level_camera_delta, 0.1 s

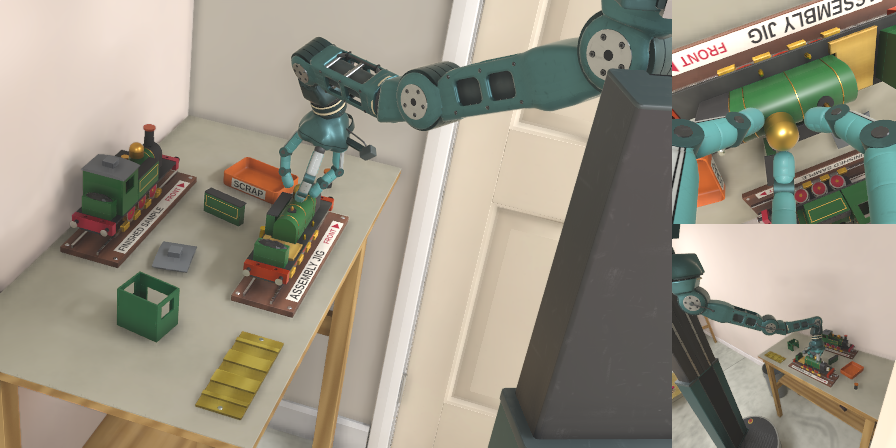R 48 882 1540, -25 96 -13, -86 -28 -44, 38, tips 0 -27 152, 24 14 153, -23 13 152. Base. Camera 1013, 7 52 85, 99 -12 0

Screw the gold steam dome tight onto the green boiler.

R500500500501441499501i500500500m500500500 B500500500
